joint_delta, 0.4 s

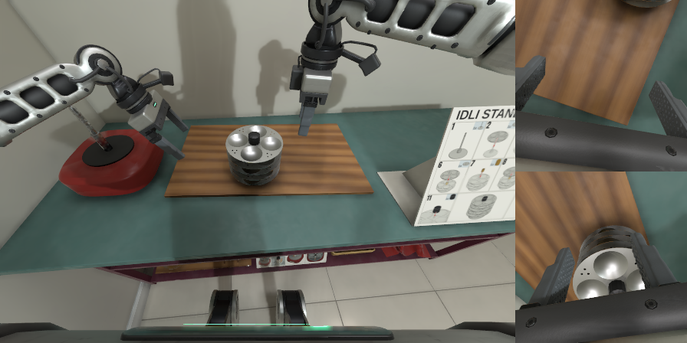R joints 103 30 -91 90 -79 95 162, 469 -110 219, 0 1 -100, -98 19 0, 60. L joints 73 54 -67 93 -83 81 -43, 492 212 145, 7 -41 -91, -98 -18 0, 110. Torso joints 365. Base. Head 0 50. Camera 117 0 454, 64 0 -77, 0 -100 0

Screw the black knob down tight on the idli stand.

done
